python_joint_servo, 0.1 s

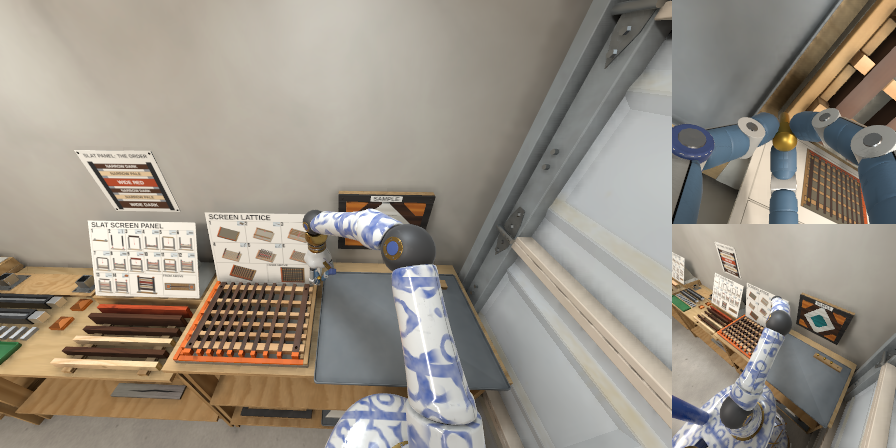R joints -2 50 39 76 -33 65 -51, 564 236 103, 0 -1 -100, -11 99 -1, 10, tips 0 -12 146, 11 7 146, -12 6 146. Torso joints 508. Base. Camera 27 155 747, 80 3 -60, 4 -100 0
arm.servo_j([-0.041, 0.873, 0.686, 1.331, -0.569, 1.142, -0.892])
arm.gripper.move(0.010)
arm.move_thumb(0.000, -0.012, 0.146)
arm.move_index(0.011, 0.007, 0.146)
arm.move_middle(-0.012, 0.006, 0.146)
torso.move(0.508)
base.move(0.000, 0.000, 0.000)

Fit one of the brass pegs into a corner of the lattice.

arm.servo_j([-0.135, 0.927, 0.677, 1.262, -0.578, 1.148, -0.861])
arm.gripper.move(0.000)
arm.move_thumb(0.000, 0.001, 0.139)
arm.move_index(-0.007, -0.004, 0.134)
arm.move_middle(0.005, -0.003, 0.135)
